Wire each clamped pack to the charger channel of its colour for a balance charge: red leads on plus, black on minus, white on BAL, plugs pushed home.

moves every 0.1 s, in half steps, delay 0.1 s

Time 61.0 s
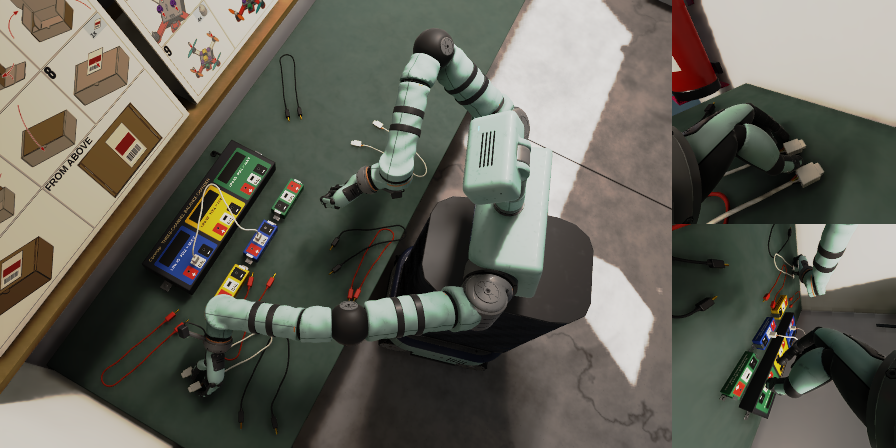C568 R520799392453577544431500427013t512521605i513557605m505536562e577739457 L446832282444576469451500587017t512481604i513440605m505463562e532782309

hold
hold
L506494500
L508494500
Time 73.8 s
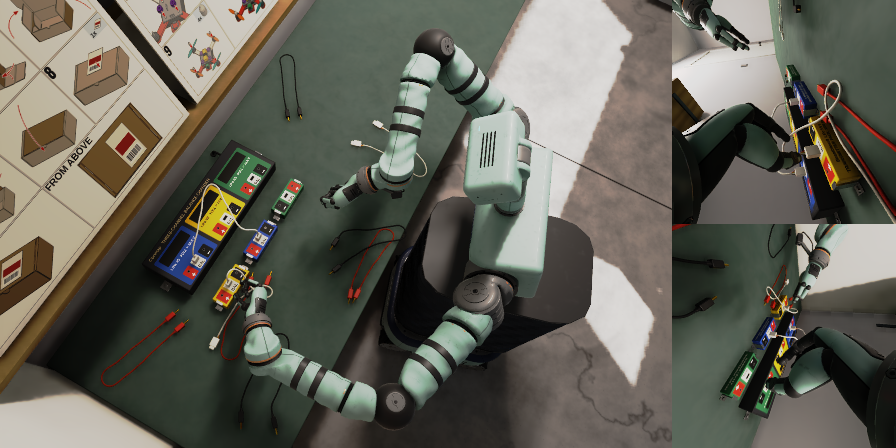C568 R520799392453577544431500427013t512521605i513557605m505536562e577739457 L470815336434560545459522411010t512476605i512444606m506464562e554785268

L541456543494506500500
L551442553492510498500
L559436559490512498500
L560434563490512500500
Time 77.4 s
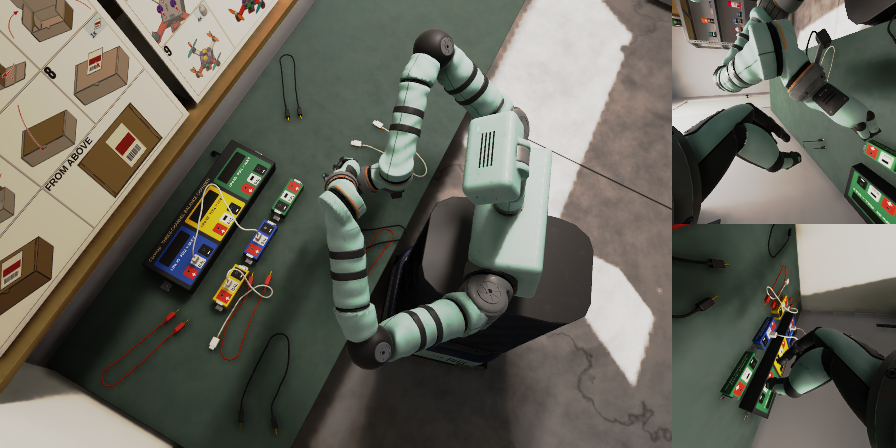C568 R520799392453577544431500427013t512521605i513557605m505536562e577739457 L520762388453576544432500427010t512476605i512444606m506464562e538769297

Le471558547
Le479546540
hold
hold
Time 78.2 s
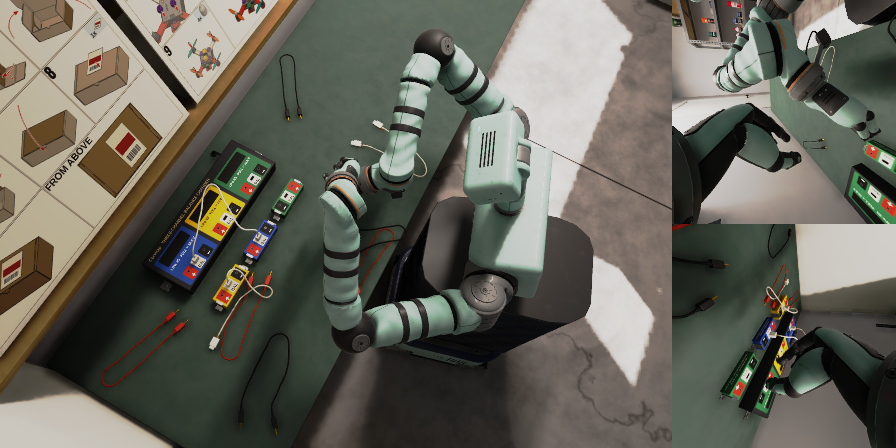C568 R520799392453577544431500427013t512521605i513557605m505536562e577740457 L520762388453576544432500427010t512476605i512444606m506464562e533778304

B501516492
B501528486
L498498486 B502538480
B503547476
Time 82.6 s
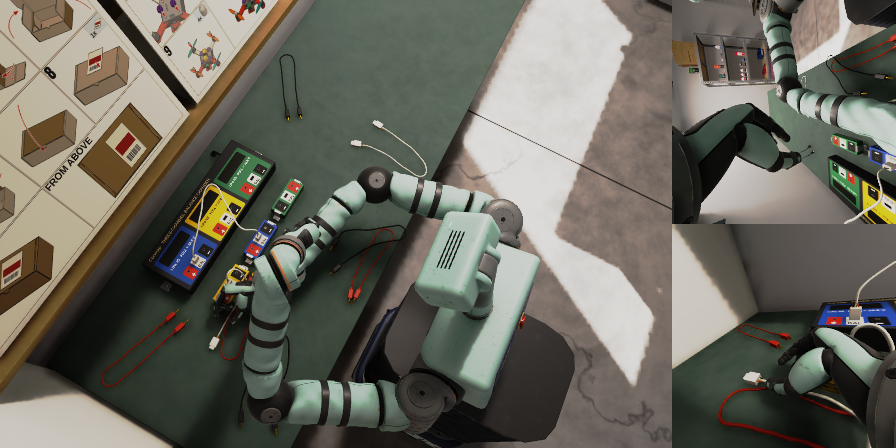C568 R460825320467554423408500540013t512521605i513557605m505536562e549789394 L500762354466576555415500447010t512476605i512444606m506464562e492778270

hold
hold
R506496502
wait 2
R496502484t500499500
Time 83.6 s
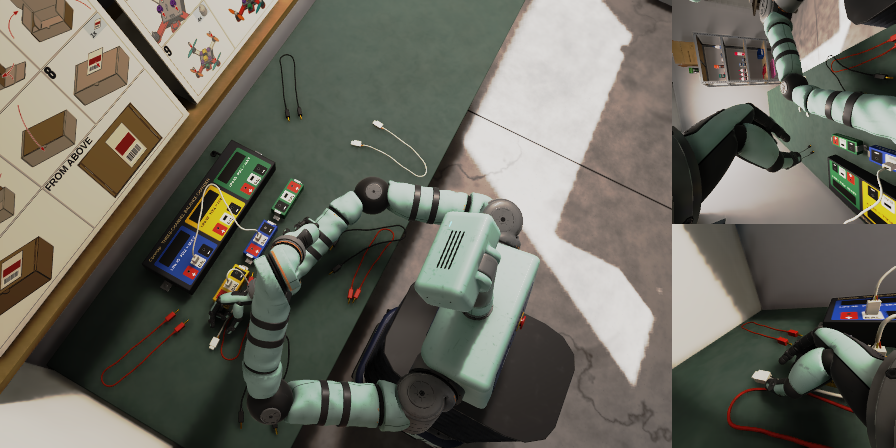C568 R456829313467555423408500540016t512519605i512560605m505536562e547791385 L500762354466576555415500447010t512476605i512444606m506464562e492778270

R494512480
R498512488
R500510492
hold
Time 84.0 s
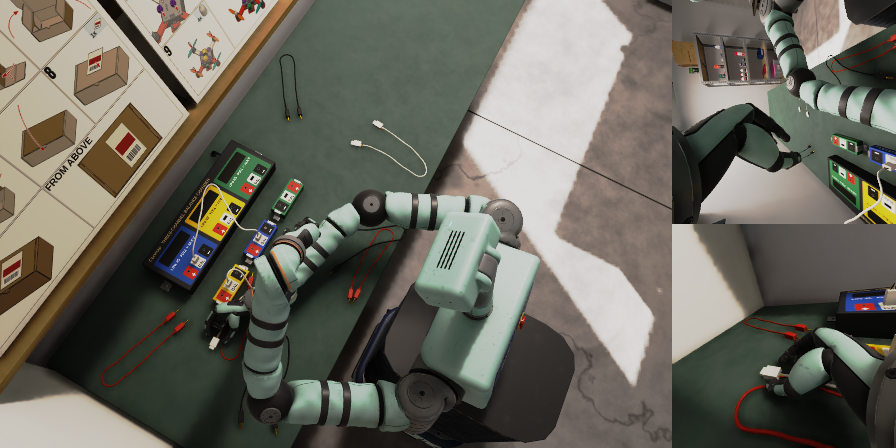C568 R455832310466555424408500540016t512519605i513560605m505536562e546793381 L500762354466576555415500447010t512476605i512444606m506464562e492778270

R504498500
Rt500499500
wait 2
R504500500
hold
Rt499498500
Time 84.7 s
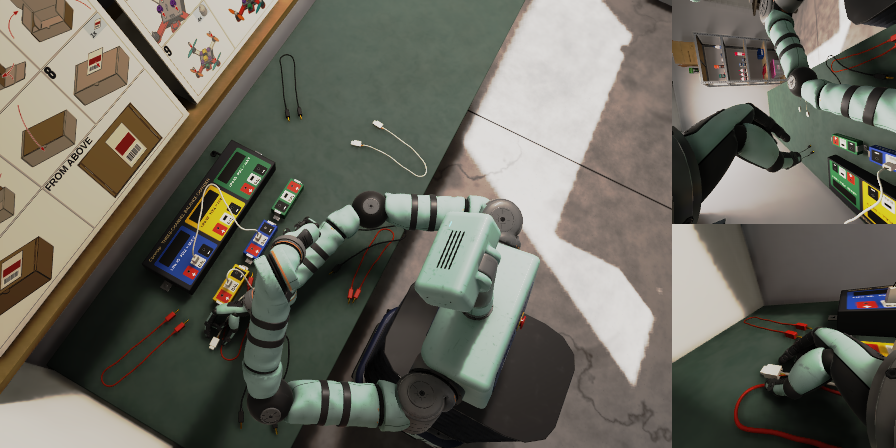C568 R455833309466555424408500540016t514519604i513560605m505536562e546794380 L500762354466576555415500447010t512476605i512444606m506464562e492778270

hold
hold
R504500500
Rt498498500
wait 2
Rt498503500i499496500
Rt499503500
Rt499504500i500495500
Rt499504500i500494500
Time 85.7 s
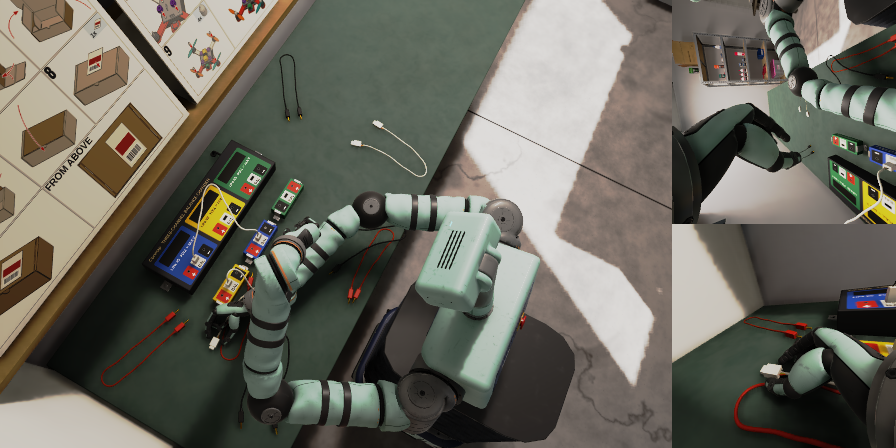C568 R455833309466555424408500540014t514521604i513558606m505536562e546794380 L500762354466576555415500447010t512476605i512444606m506464562e492778270

Rt499504500i500494500
Rt499504500i500494500
Rt499504500i500493499
Rt499504500i501492499
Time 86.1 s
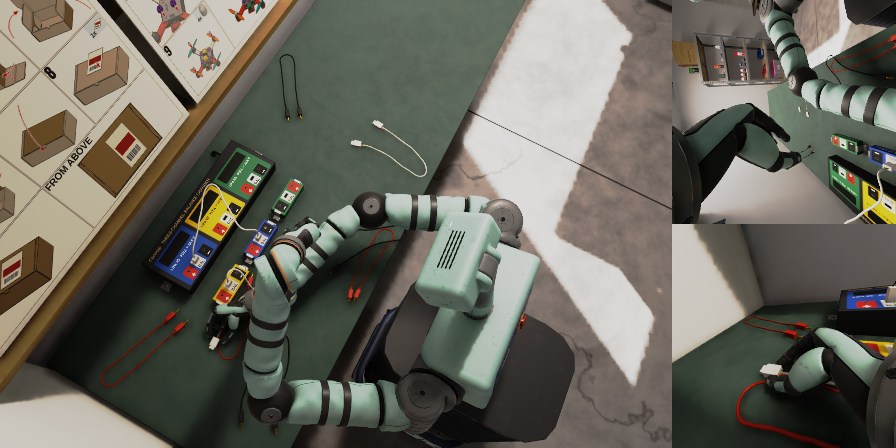C568 R455833309466555424408500540007t514525605i513553606m505536562e546795380 L500762354466576555415500447010t512476605i512444606m506464562e492778270

Rt499502500i500496500
Rt499507498i501491497m500500499
Rt500514495i502484494m500500497
Rt500520493i503479491
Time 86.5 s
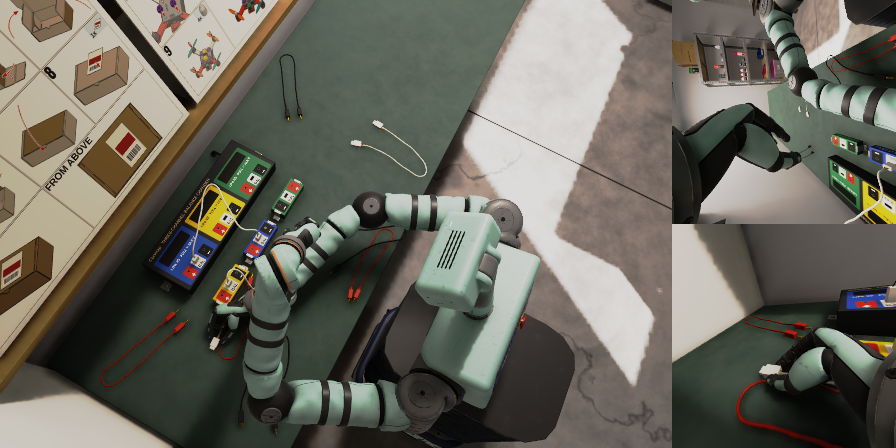C568 R455833309466555424408500540005t514525605i513550606m505536561e546795380 L500762354466576555415500447010t512476605i512444606m506464562e492778270

Ri503481492m500500497
Rm500500497
hold
R502500502m500500497
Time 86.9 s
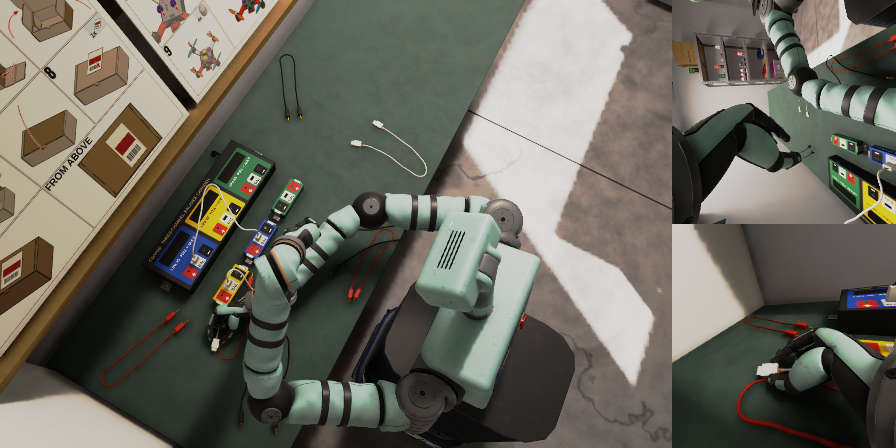C568 R455833309466555424408500540003t513526604i523548606m505536558e546795380 L500762354466576555415500447010t512476605i512444606m506464562e492778270

hold
hold
R502484502t501518494i492484493m500500498
R502462502
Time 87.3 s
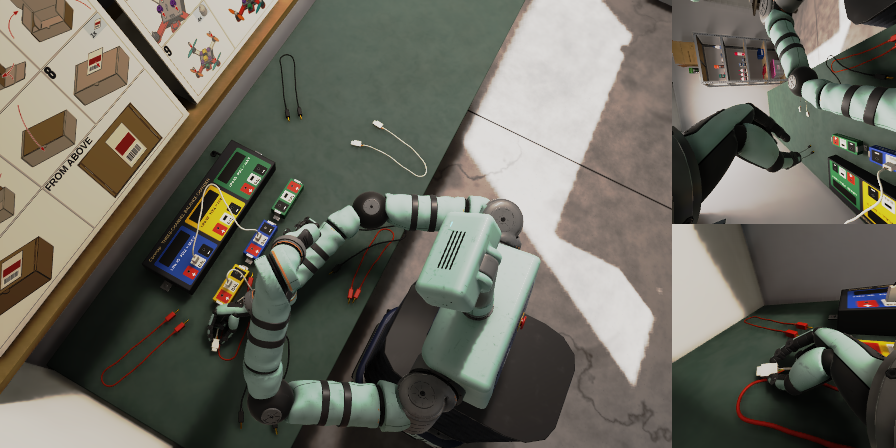C568 R455832309466555424409500540003t511527604i520549606m505536555e546794380 L500762354466576555415500447010t512476605i512444606m506464562e492778270

R504438502t503514496i496485494m500501498
R506422502t503509498i502489497
R506422500i502490497m500501499
R504434500
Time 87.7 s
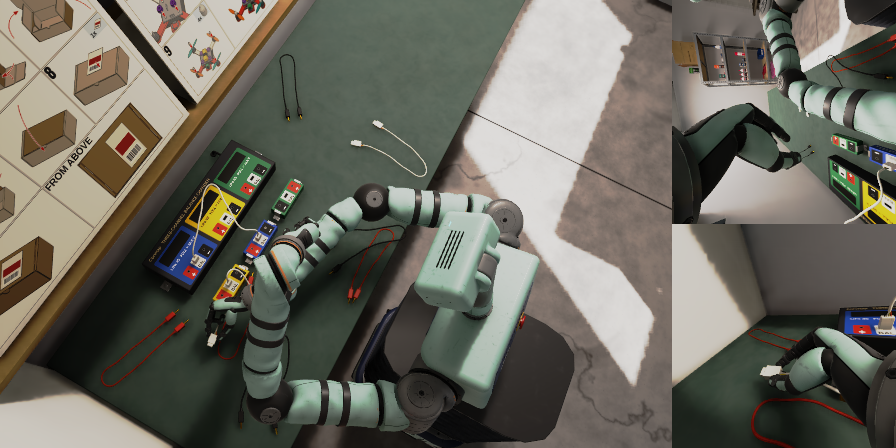C568 R455817309466555424409500540006t511525605i513550606m505537553e546783382 L500762354466576555415500447010t512476605i512444606m506464562e492778270

R504448500
R504458502
R504472502
hold
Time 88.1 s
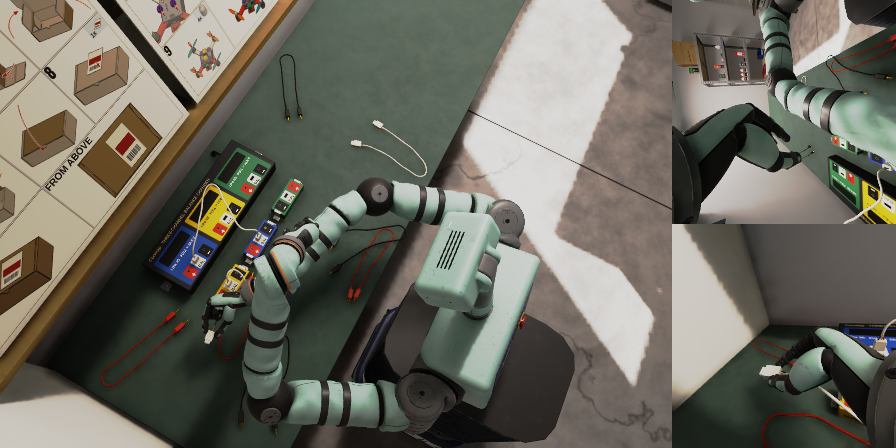C568 R455808309466555424409500540006t512525605i514550606m505538553e547777382 L500762354466576555415500447010t512476605i512444606m506464562e492778270

hold
hold
hold
R504492506492506496500
R504486512484512492500
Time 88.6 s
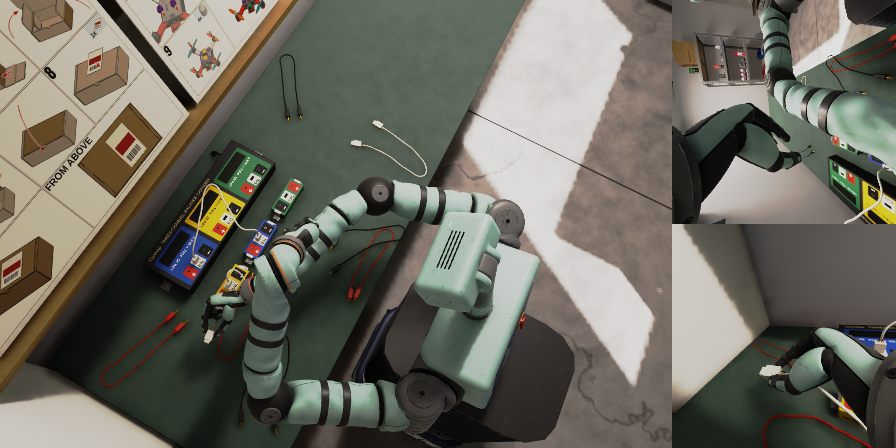C568 R455808310466554423409502542006t512525605i514550606m505538553e547777382 L500762354466576555415500447010t512476605i512444606m506464562e492778270

R500488518478514487500
R497492522474516485500
R495494524472518485500
R495496526472520485500
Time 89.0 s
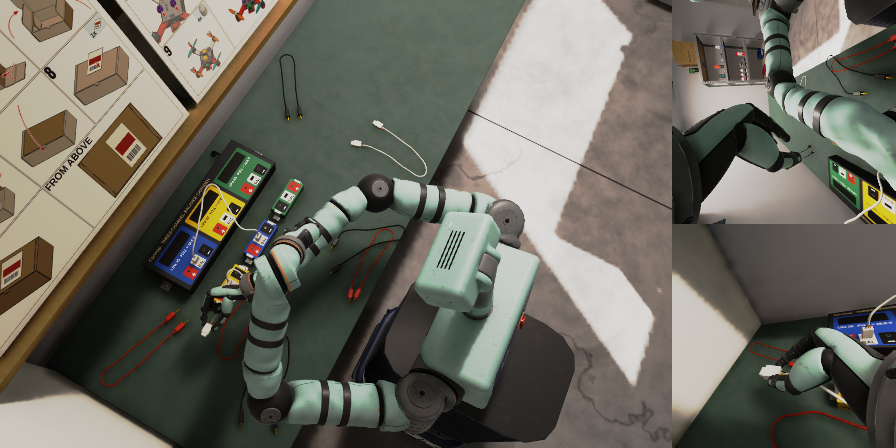C568 R453806313462544419415518550006t512525605i514550606m505538553e547778384 L500762354466576555415500447010t512476605i512444606m506464562e492778270

R495496524474520485500
R495496524474518483500
R495496524472518483500
R497496526472520485500
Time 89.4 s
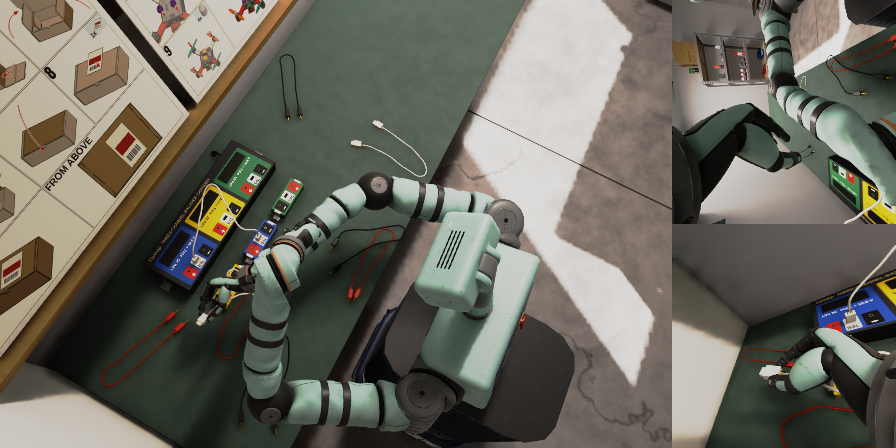C568 R451805319453531417428542556006t512525605i514550606m505538553e547781387 L500762354466576555415500447010t512476605i512444606m506464562e492778270

R497496526472520485500
R497496526472520485500
R497498524474520485500
R497500524474520485500
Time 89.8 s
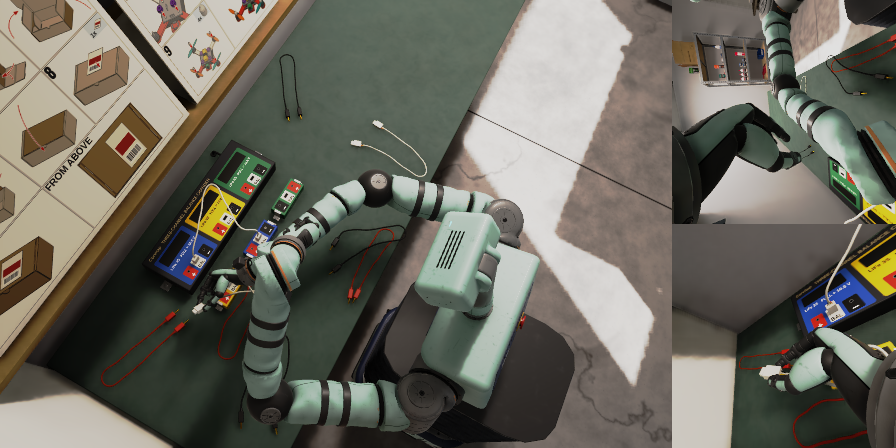C568 R449805324445521419441559556006t512525605i514550606m505538553e548783389 L500762354466576555415500447010t512476605i512444606m506464562e492778270

R497500524472518485500
R497498524472518485500
R499500526474520485500
R499500526474520485500
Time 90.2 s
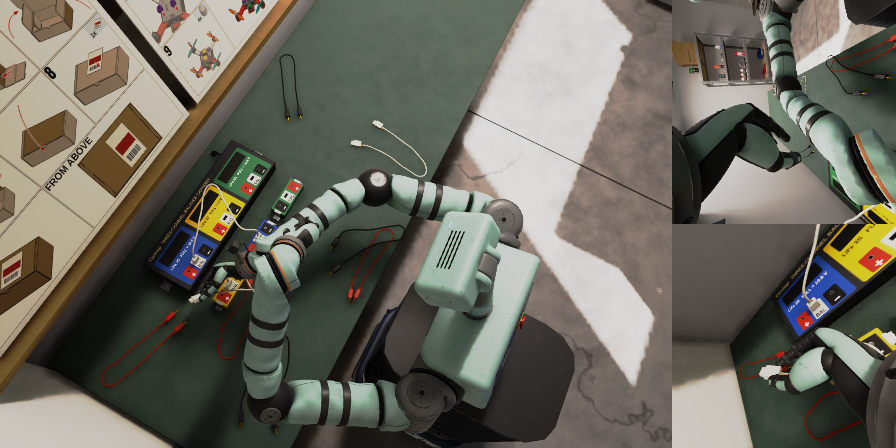C568 R447806331434511426459578548006t512525605i514550606m505538553e548786391 L500762354466576555415500447010t512476605i512444606m506464562e492778270

R499500524472520485500
R501500524472520485500
R501502524474520485500
R501500524474520485500
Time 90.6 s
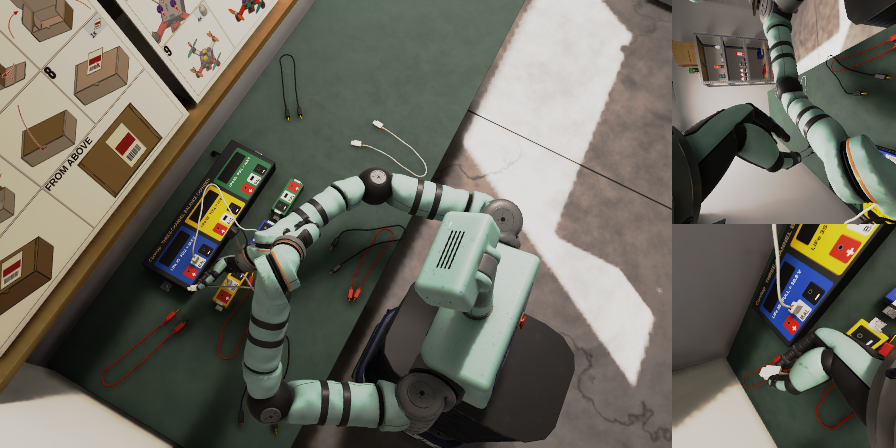C568 R446806336424505436476590535006t512525605i514550606m505538553e549788393 L500762354466576555415500447010t512476605i512444606m506464562e492778270

R501502524474522485500
R501502522474520485500
R503502522472520485500
R503504522474522485500
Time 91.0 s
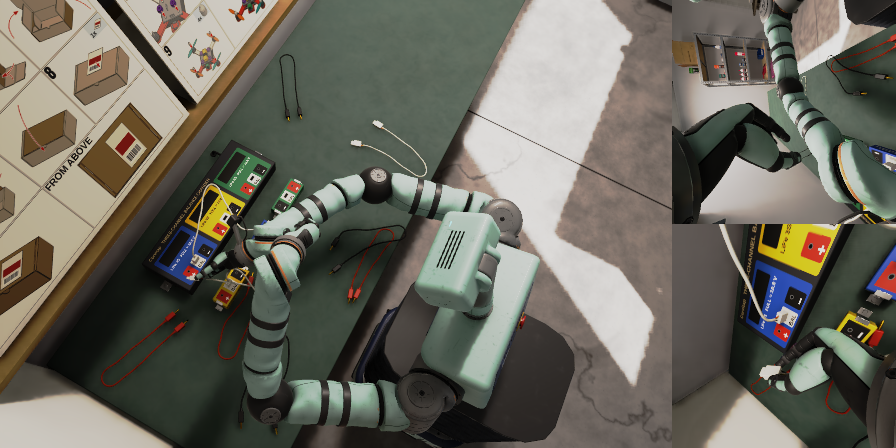C568 R446807341416502446489597521006t512525605i514550606m505538553e549789394 L500762354466576555415500447010t512476605i512444606m506464562e492778270

R503502522474522485500
R506502520474520485500
R506504520474520485500
R506504520474520485500
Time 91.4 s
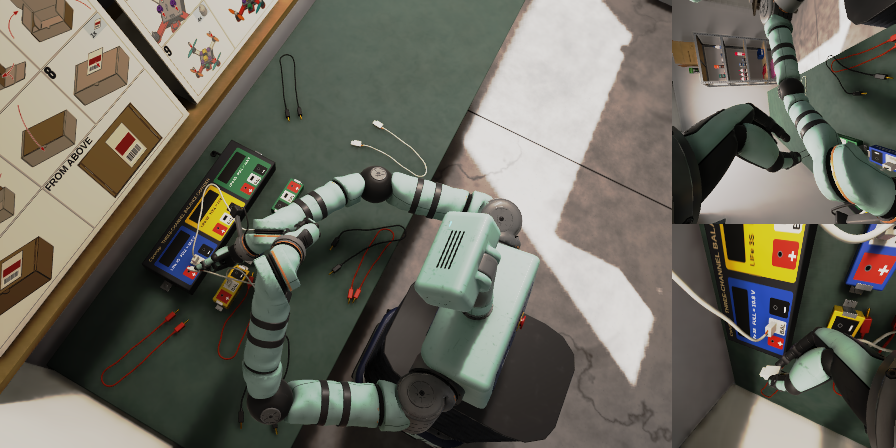C568 R446809346408503460503600501006t512525605i514550606m505538553e549790396 L500762354466576555415500447010t512476605i512444606m506464562e492778270

R506502520474522485500
R506502520474522485500
R506504520474522487500
R506502520474522487500
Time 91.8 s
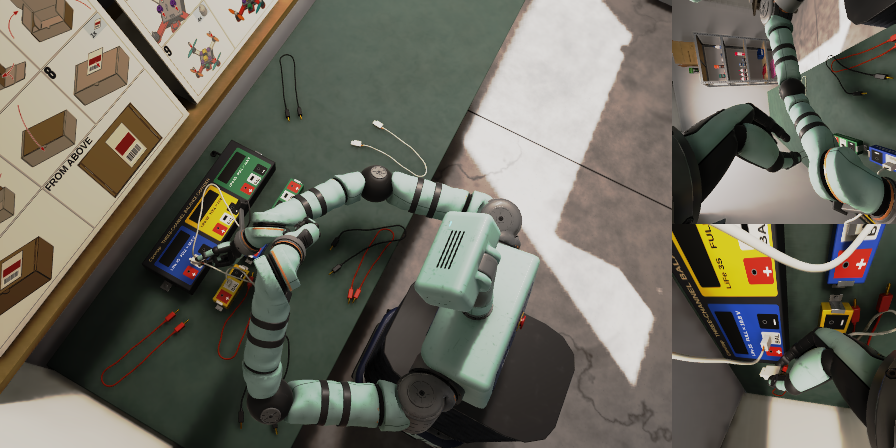C568 R446811352403508477513596477006t512525605i514550606m505538553e550792397 L500762354466576555415500447010t512476605i512444606m506464562e492778270

R508502520474522485500
R508502520474522485500
R506500520476522487500
R507502522476524487500
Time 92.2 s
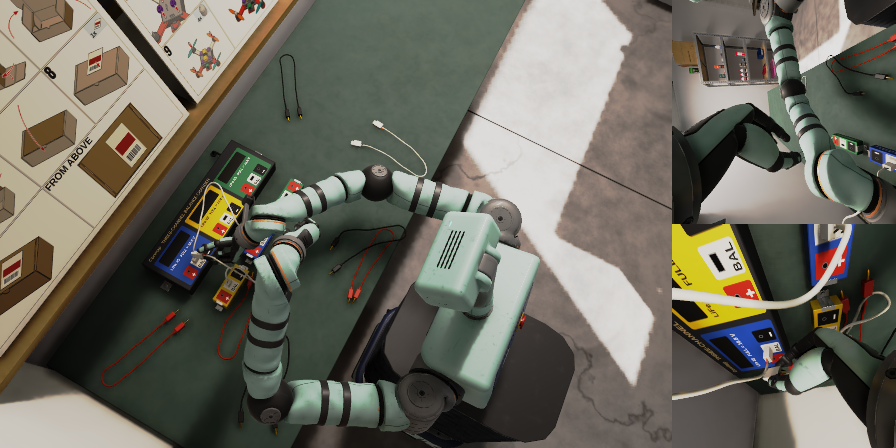C568 R446812357402515492518588456006t511525605i513550606m505538553e550793398 L500762354466576555415500447010t512476605i512444606m506464562e492778270

R507502524474524485500t503512497i502487496
R507502524474524485500t503514496i502486495
R507502524476524487500t503516495i502484494
R507500522476524487500t503515496i502486495
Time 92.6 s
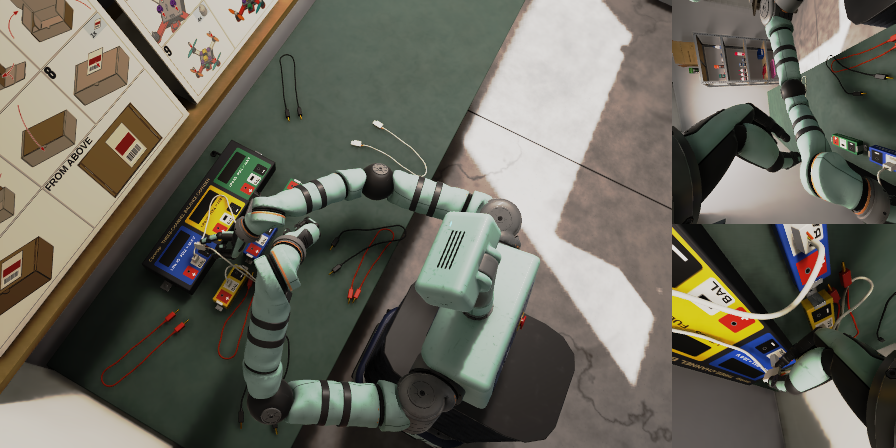C568 R447813362403525505517577439006t511525605i513549606m505538553e551794399 L500762354466576555415500447010t512476605i512444606m506464562e492778270

R508498520476524487500t502511497i502490496
R510496520476524487500
R509498522476524487500
R509498522474524487500
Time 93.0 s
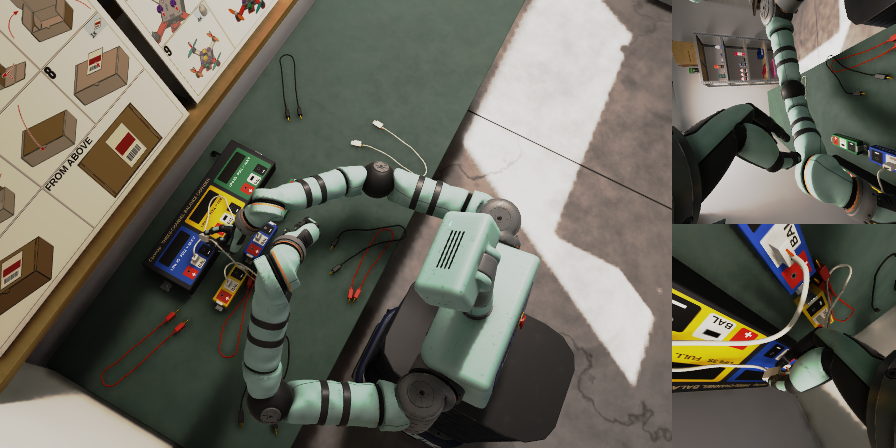C568 R449814367409538518510561422006t511525605i514550606m505538553e552795401 L500762354466576555415500447010t512476605i512444606m506464562e492778270

R510498520474524487500
R510498520476524489500
R510496520476524489500
R510496520476524487500
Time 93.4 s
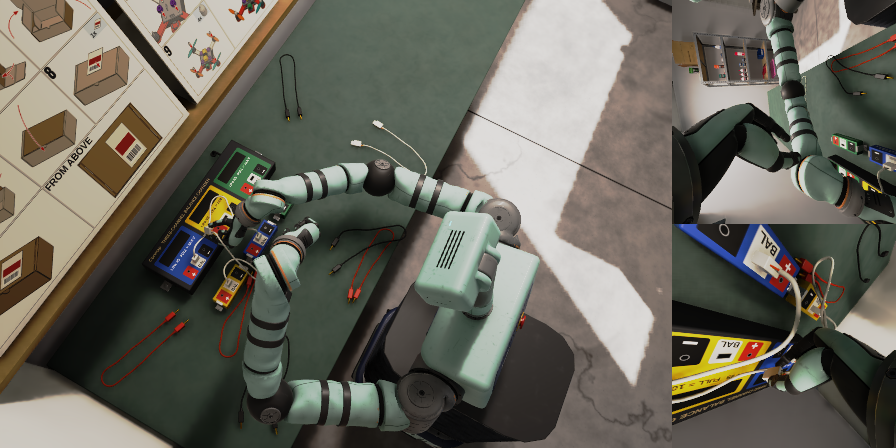C568 R450815372417550526499544410006t511525605i514550606m505538553e552796403 L500762354466576555415500447010t512476605i512444606m506464562e492778270

R510496520476526487500
R510494518476526489500
R510494518476524489500
R512496518476524489500
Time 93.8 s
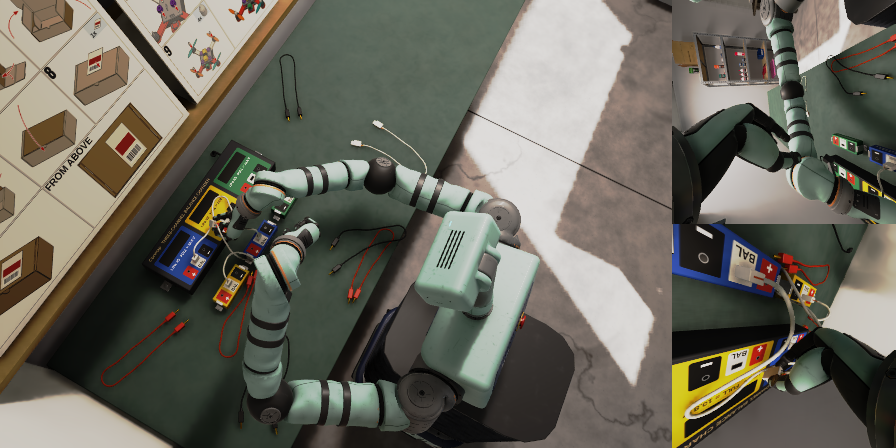C568 R452815376427561530486530406006t511525605i514550606m505538553e553796404 L500762354466576555415500447010t512476605i512444606m506464562e492778270

R512494516474524489500
R510494516474524487500
R510494516476524487500
R510492514478524489500
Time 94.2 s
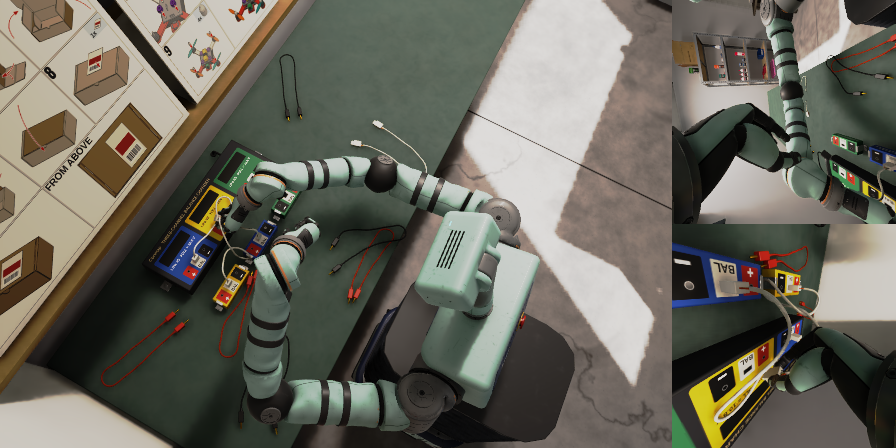C568 R454815380439573530470514406006t511525605i514550606m505538553e554796405 L500762354466576555415500447010t512476605i512444606m506464562e492778270

R510494512480520492500
R508494510484514494500
R506494504492508498500
R504496500
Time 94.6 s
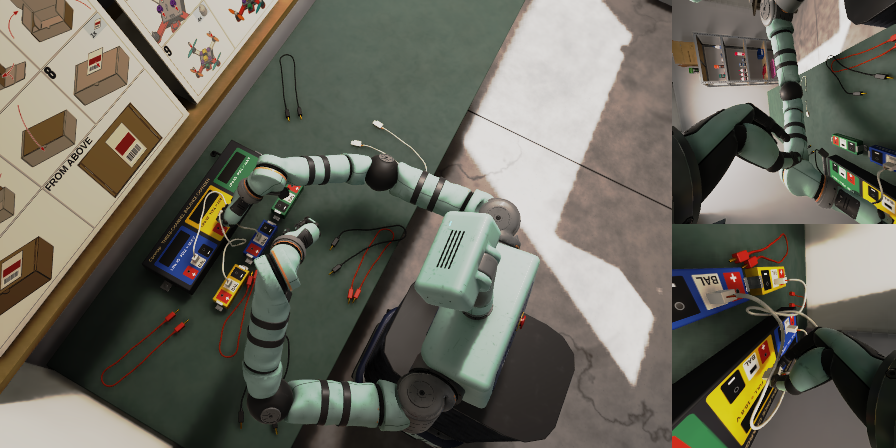C568 R455814382448581527457503410006t511525605i514550606m505538553e554796407 L500762354466576555415500447010t512476605i512444606m506464562e492778270

R504498500500500500500
hold
hold
R506492506496506498500
R508486512490510496500
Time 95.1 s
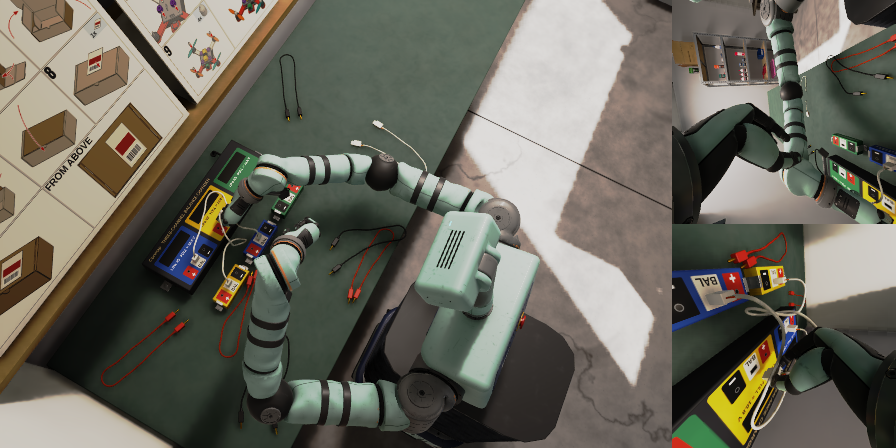C568 R455814382448581527457503410006t511525605i514550606m505538553e554796407 L500762354466576555415500447010t512476605i512444606m506464562e492778270

hold
R504494504498502500500
hold
hold
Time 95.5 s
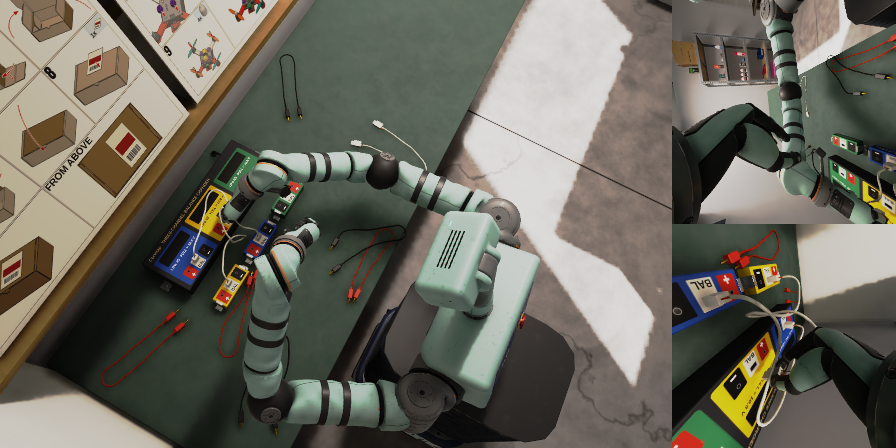C568 R456813384451583526453500412006t511525605i514550606m505538553e555796408 L500762354466576555415500447010t512476605i512444606m506464562e492778270

hold
R504498500
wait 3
R504498498494502492500
R504498498486504484500
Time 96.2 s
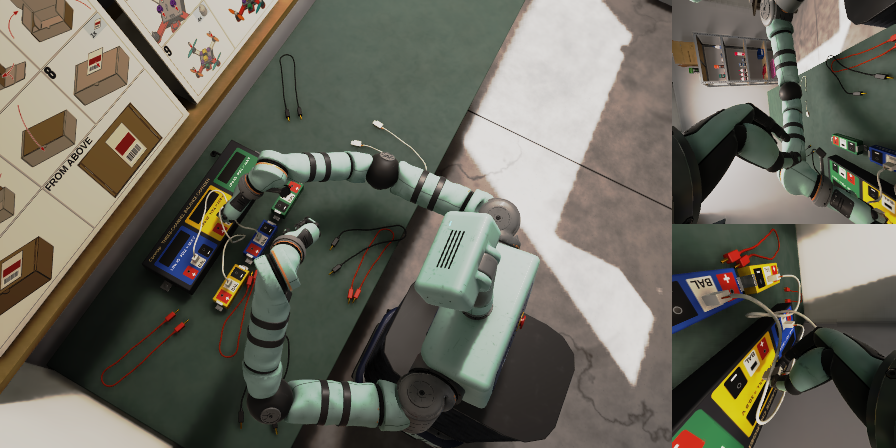C568 R456813384452584526453500412006t511525605i514550606m505538553e555796408 L500762354466576555415500447010t512476605i512444606m506464562e492778270

R502498496484506482500
R502500498484506482500
R504500500484504482500
R504498498486504484500
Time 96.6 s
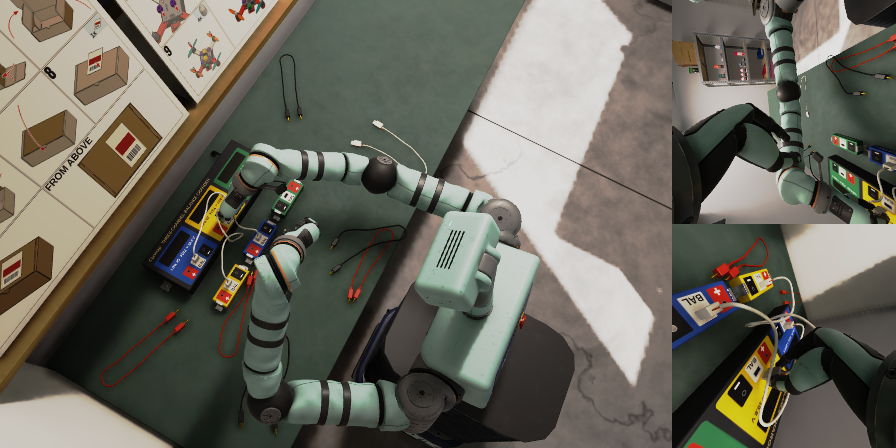C568 R456814384467593515449496414006t511525605i514550606m505538553e551789400 L500762354466576555415500447010t512476605i512444606m506464562e492778270

R504498496492504490500
hold
R508498500
R508498500
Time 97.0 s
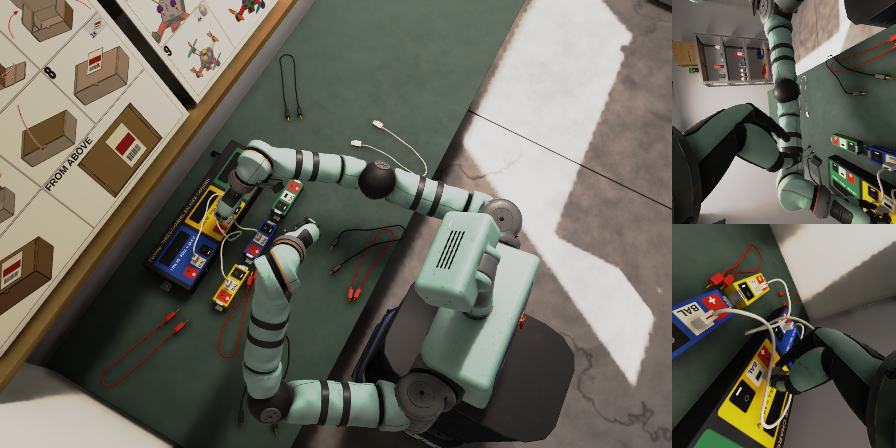C568 R456815383472595513447496415006t511525605i514550606m505538553e550787397 L500762354466576555415500447010t512476605i512444606m506464562e492778270

hold
hold
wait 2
R508496498
R510498498
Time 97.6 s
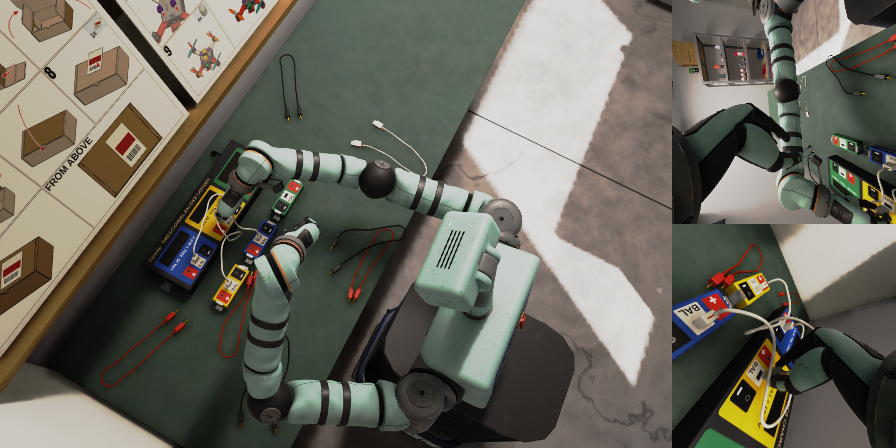C568 R456815383471595513447496415006t511525605i514550606m505538553e550787397 L500762354466576555415500447010t512476605i512444606m506464562e492778270

hold
hold
hold
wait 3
R506498500492500502500t502510498i501490498
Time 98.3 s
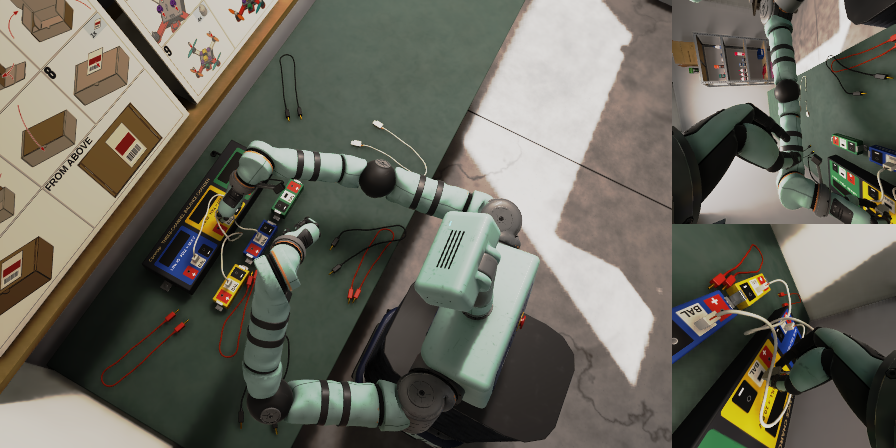C568 R456815383471595513447496415006t511525605i514550606m505538553e550788398 L500762354466576555415500447010t512476605i512444606m506464562e492778270

R506500502486500504500t502509498i501491498m500500501
R506502504492500504500
R506504502m500500502
R506502500498502502500
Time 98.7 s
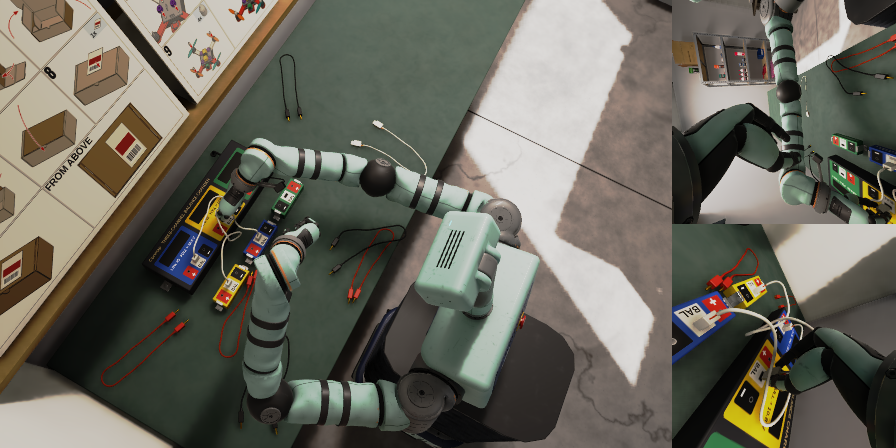C568 R456816383470595507448489416006t512525605i513550606m505538554e551790400 L500762354466576555415500447010t512476605i512444606m506464562e492778270

R506502498498504502500t501508498i501491497
R506504500498508500500
R506506500496508500500m500499501
hold
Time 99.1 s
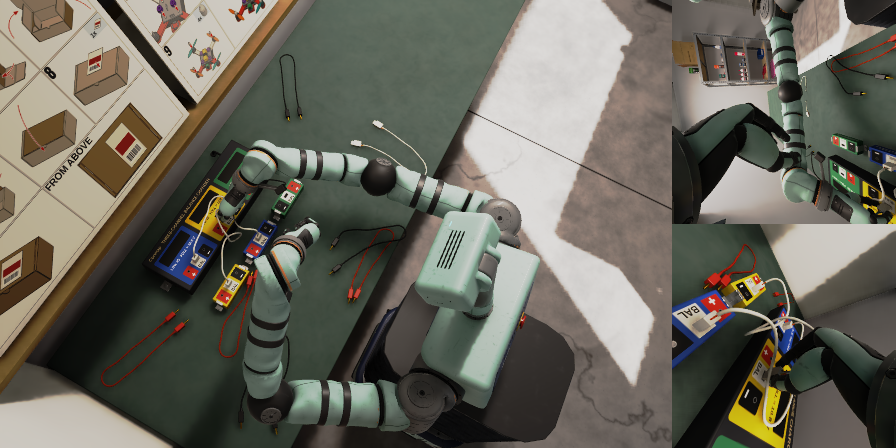C568 R456817383469595507444487418006t511525605i513550606m505537555e552793402 L500762354466576555415500447010t512476605i512444606m506464562e492778270

R504502500500502500500t502510498i502490497
R502502500500502500500i502489497m500500499
Rt502512497i502488496
Ri502487496m500501498
